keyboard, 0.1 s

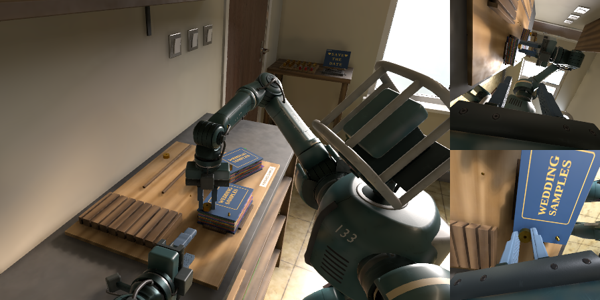R -26 549 723, 0 100 0, 100 0 1, 22. L -54 487 500, 34 17 93, 6 -99 16, 50. Base. Camera 625, 2 47 88, 100 -4 0

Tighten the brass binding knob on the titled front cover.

R> q12 z15
